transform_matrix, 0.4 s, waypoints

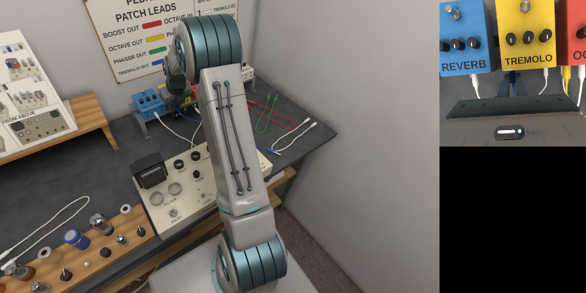R 678 -78 104, 34 2 -94, 6 -100 0, 12. Base. Head -30 50. Camera -9 112 666, 56 -32 -76, -50 -87 0
matrix: 0.938 0.059 0.343 0.678 0.056 -0.998 0.020 -0.078 0.343 0.001 -0.939 0.104; gripper: 0.012
base: 0.000 0.000 0.000
head: -0.522 0.866

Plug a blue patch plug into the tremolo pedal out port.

matrix: 0.937 0.059 0.346 0.678 0.055 -0.998 0.019 -0.078 0.346 0.001 -0.938 0.104; gripper: 0.022
